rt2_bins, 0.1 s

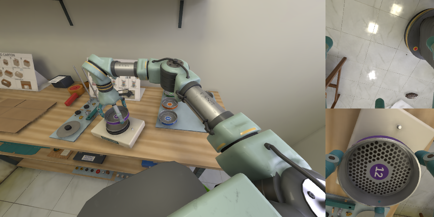R 555 31 144, -1 0 -100, -70 71 0, 114, tips 0 -66 148, 56 32 148, -56 32 148. L 281 519 213, 0 0 -100, 30 -95 0, 142, tips 0 82 147, 71 -41 147, -71 -41 147. Base. Head -23 43. Camera 101 -30 543, 67 -29 -68, -40 -92 0

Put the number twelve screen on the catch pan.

0 128 130 122 128 128 128 78 128 128 128 128 128 128 128 128 128 128 128 128 128 128 128 0 128 128 128 128 128 128 128 128 128 128 128 128 128 128
